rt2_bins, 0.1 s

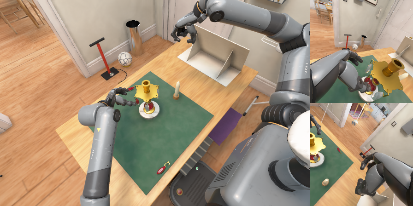R 571 -273 341, -11 -5 -99, 98 16 -12, 16, tips 17 23 107, 26 69 109, 6 44 74, -13 40 66. L 612 60 197, -28 -72 -63, -96 24 15, 75, tips 17 -4 124, 28 -95 125, 6 -96 124, -13 -40 66. Camera 240 243 762, 39 -37 -84, -72 -70 -3

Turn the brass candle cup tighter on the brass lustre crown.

0 128 128 128 128 128 128 212 128 128 128 128 128 128 128 128 128 128 128 128 126 126 150 155 120 139 96 128 129 128 128 131 128 128 132 128 128 128 128
